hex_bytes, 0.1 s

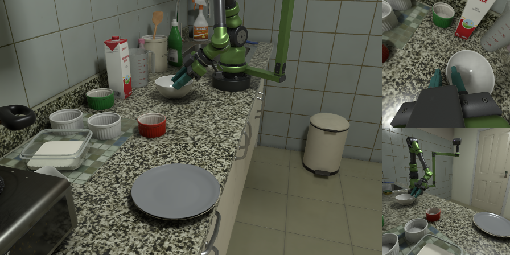R -54 388 1150, -71 70 12, -15 -31 94, 26. Camera 476, 0 45 90, 100 0 0

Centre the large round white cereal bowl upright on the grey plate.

7CC7F5829800800800B8A
